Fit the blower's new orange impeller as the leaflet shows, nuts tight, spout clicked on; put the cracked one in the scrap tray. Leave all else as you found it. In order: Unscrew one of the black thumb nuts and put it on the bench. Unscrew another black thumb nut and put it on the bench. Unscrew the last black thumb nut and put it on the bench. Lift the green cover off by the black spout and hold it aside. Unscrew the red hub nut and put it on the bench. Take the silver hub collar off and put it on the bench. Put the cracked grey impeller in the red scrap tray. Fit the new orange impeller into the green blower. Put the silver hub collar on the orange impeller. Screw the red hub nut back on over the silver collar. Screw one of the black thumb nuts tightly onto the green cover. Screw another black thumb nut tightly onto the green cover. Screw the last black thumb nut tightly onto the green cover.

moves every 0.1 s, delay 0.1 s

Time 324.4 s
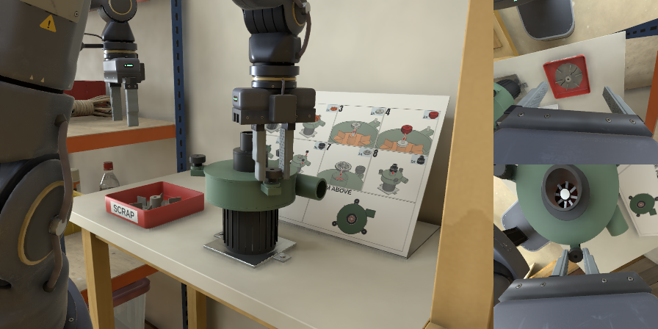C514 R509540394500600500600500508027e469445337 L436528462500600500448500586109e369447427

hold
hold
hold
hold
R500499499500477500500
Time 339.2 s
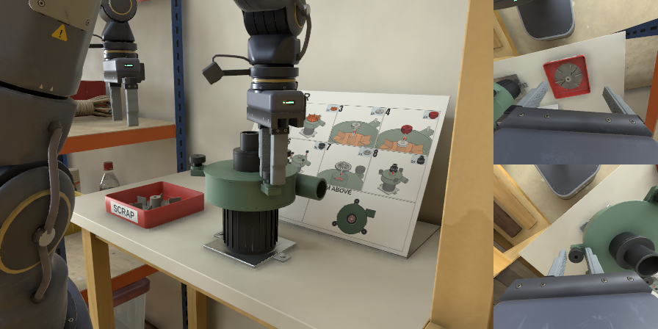C514 R509540394500600500453500588037e475447331 L436528462500600500448500586109e369447427

R499500499500444500500
R499500500500444500500
R499499500500443500500
R499499499500443500500
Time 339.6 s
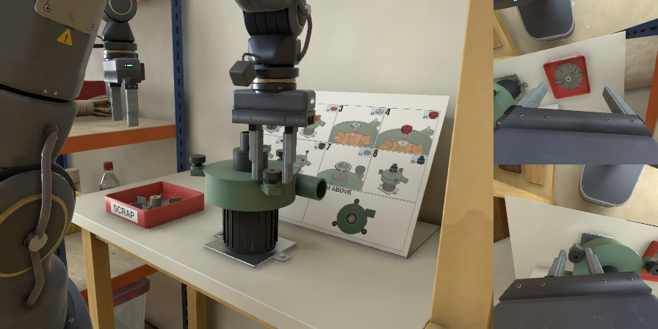C514 R509540394500600500403500523037e478448330 L436528462500600500448500586109e369447427

R499499499500444500500
R500500499500444500500
R500500500500443499500
R499499500500444499500
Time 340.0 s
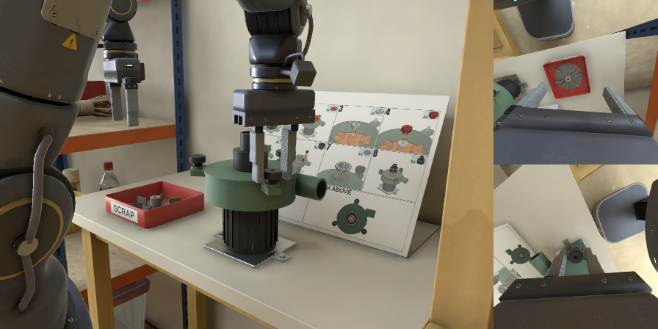C514 R509540394500600500419500441037e480449328 L436528462500600500448500586109e369447427

R499499499500444500500
R499499499500443500500
R499500499500448500463
R499500499500468500500
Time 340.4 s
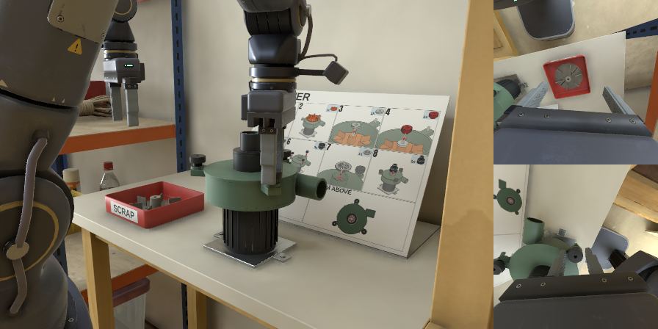C514 R509540394500600500489500401037e482450327 L436528462500600500448500586109e369447427

hold
hold
R500499499500500500500
hold
hold
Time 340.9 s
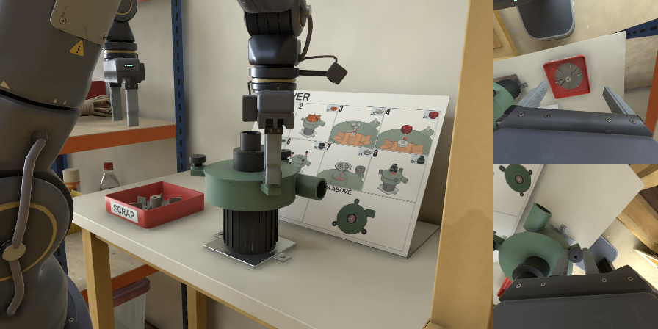C514 R509540394500600500499500400027e482450327 L436528462500600500448500586109e369447427

hold
R500499499500521500500
R500499499500543500500
R500499499500551500500
R500499499500552500500
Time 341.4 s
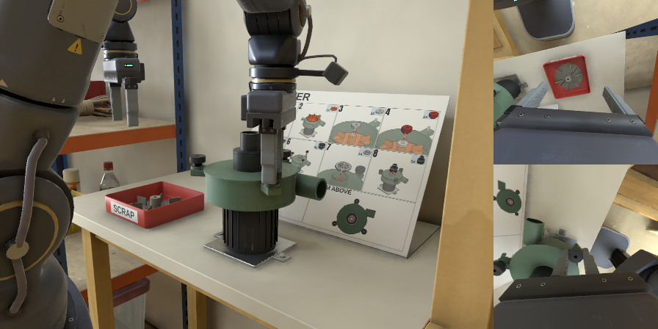C514 R509540394500600500451500413027e481450328 L436528462500600500448500586109e369447427

R500499499500551500500
R500499499500550500500e493497505
R500499499500551500500
R499499498500551500500
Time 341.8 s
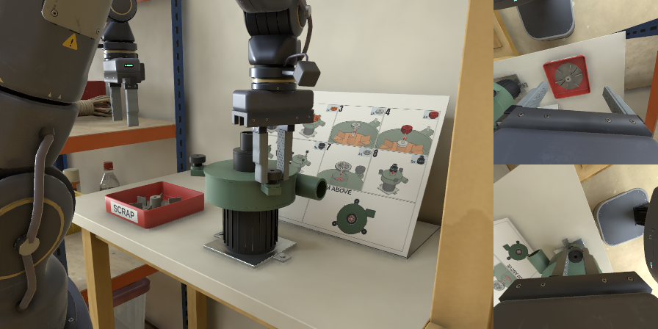C514 R509540394500600500404500472027e478449330 L436528462500600500448500586109e369447427

R499499498500551500500
R499499498500550500500
R499499498500551500500
R499499498500551500500
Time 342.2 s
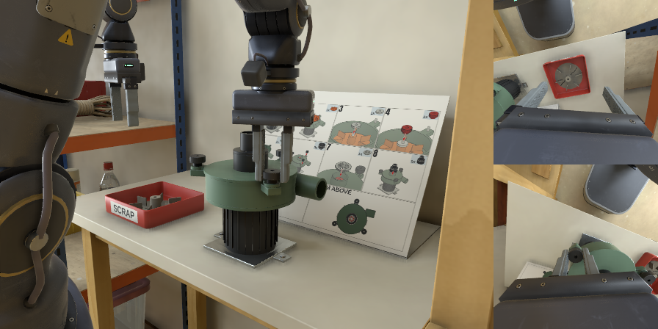C514 R509540394500600500412500547027e477448331 L436528462500600500448500586109e369447427

R499499499500550500500
R499499499500551500500
R499499499500550500500
R499499499500550500500
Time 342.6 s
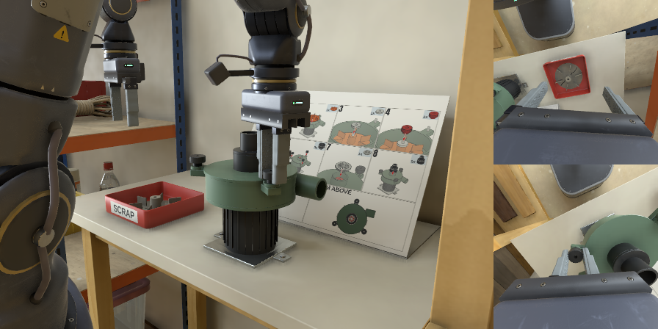C514 R509540394500600500468500595027e475447332 L436528462500600500448500586109e369447427

R499499499500551500500
R499499499500548500500
R499499499500538500500
R499499499500526500500
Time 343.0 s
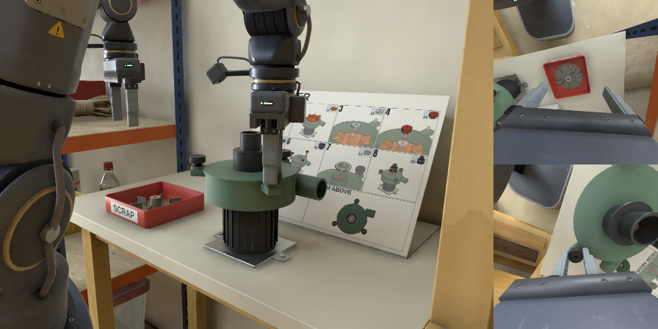C514 R509540394500600500536500593027e473447334 L436528462500600500448500586109e369447427

R499499499500516500500
R500499499500510500500
hold
hold
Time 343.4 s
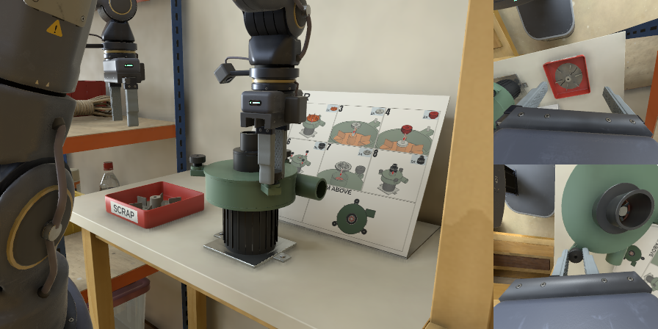C514 R509540394500600500551500586026e472446334 L436528462500600500448500586109e369447427

R499499499500510500500
R499499499500519500500
R499499499500522500500
R499499499500520500500
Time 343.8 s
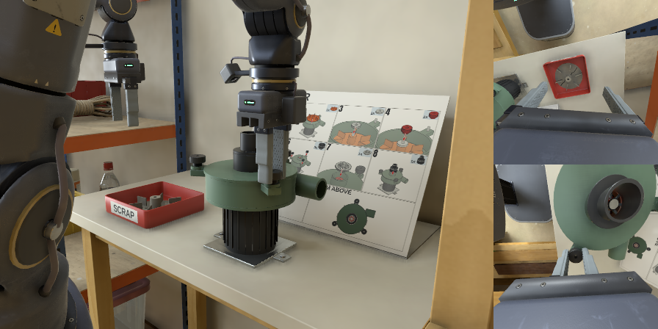C514 R509540394500600500568500573025e472446335 L436528462500600500448500586109e369447427

R499499499500516500500
R500499499500510500500
R500499499500505500500
hold
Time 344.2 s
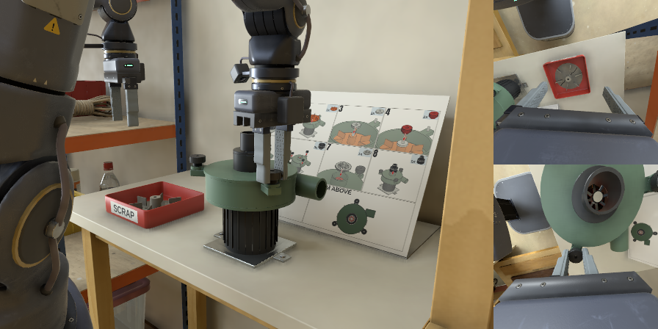C514 R509540394500600500579500562025e471446335 L436528462500600500448500586109e369447427

hold
R500499499500502500517
hold
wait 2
R499499499
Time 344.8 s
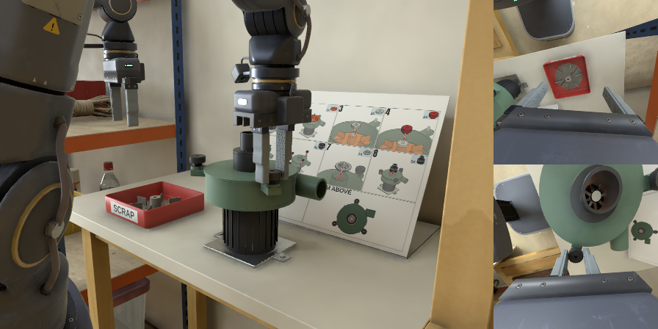C514 R509540394500600500579500561042e471446335 L436528462500600500448500586109e369447427

hold
R499495499
R499488499
R504480497500493500500
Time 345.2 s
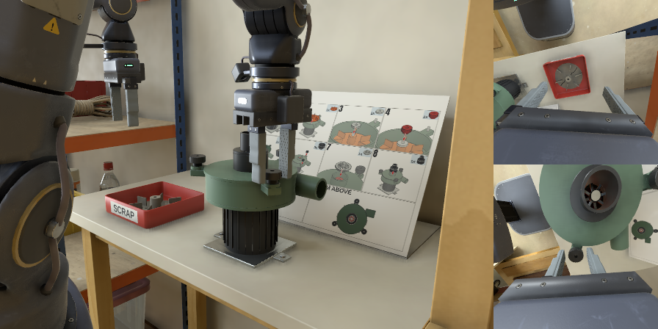C514 R509539394500600500580500560042e471446334 L436528462500600500448500586109e369447427

R513473492500481500500
R523473487500472500540
R532478482500468500540
R538484479500466500540
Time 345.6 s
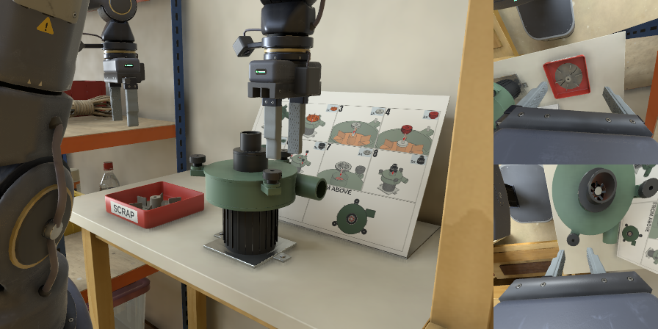C514 R517528390500600500557500582042e472446329 L436528462500600500448500586109e369447427

R539488478500465500540
R538490479500466499540
R536491481500468499540
R528493484500475500500
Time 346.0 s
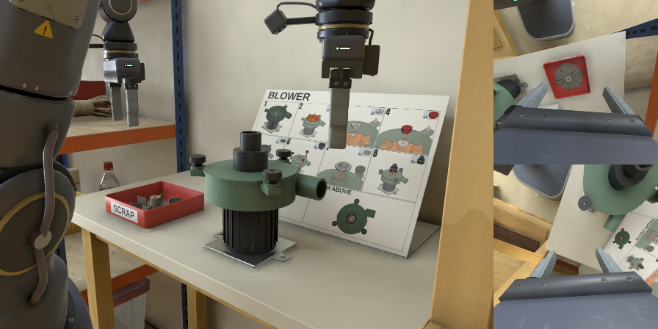C514 R534523380500600500509500600092e477448329 L436528462500600500448500586109e369447427

R519496489500484500500
R511497494500491499500
R504498497
hold
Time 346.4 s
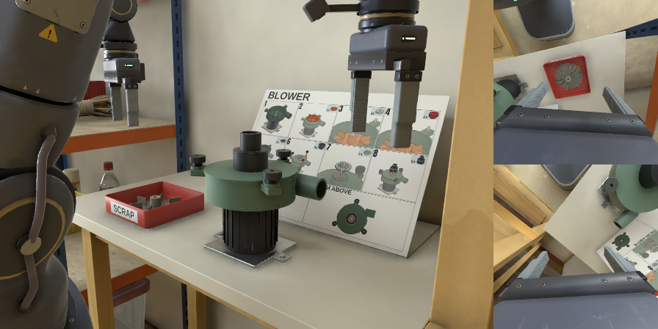C514 R542521376500600501487499599110e479449330 L436528462500600500448500586109e369447427

hold
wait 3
R498499500
hold
R499499500
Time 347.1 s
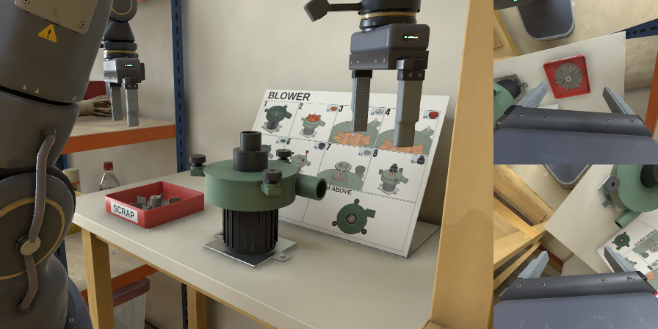C514 R541521376500600500487500599110e479449330 L436528462500600500448500586109e369447427

hold
hold
hold
hold
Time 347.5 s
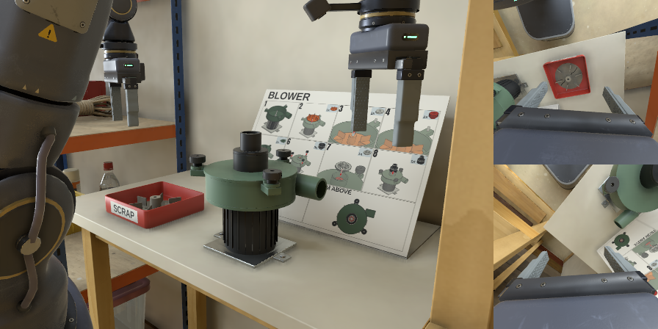C514 R541521376500600500487500599110e479449330 L436528462500600500448500586109e369447427

hold
hold
hold
hold
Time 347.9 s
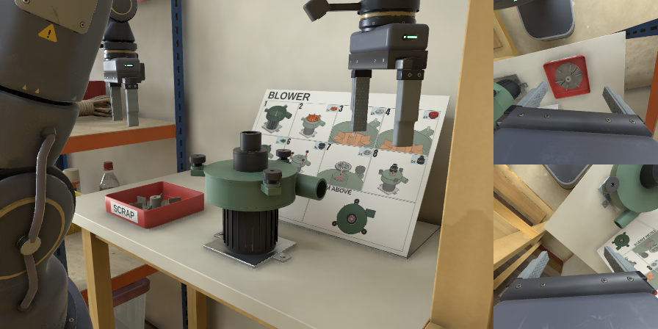C514 R541521376500600500487500599110e479449330 L436528462500600500448500586109e369447427

done
